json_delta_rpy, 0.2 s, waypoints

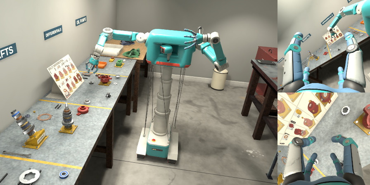R 354 -666 199, 0 -37 -93, 7 93 -37, 58, tips 0 -35 123, 35 0 123, 0 36 123, -35 0 123. L 415 116 567, 2 -99 -14, -99 -4 12, 126, tips 0 73 123, 73 0 123, 0 -73 123, -73 0 123. Base. Camera 2245 40 957, -89 -12 -43, -17 98 6

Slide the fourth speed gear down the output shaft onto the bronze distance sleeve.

{"right": {"position": {"x": 0.7, "y": 0.0, "z": -0.2}, "rotation": {"roll": 0.0, "pitch": 0.1, "yaw": 0.0}, "thumb": {"thumb_x": 0.0, "thumb_y": -0.1, "thumb_z": 0.0}, "index": {"index_x": 0.1, "index_y": 0.0, "index_z": -0.1}, "middle": {"middle_x": 0.0, "middle_y": -0.4, "middle_z": -0.1}, "ring": {"ring_x": -0.1, "ring_y": 0.0, "ring_z": -0.1}}, "left": {"position": {"x": 0.9, "y": 0.0, "z": -0.3}}, "base": {"forward": -37.1, "left": 0.1, "turn_left": -0.1}}
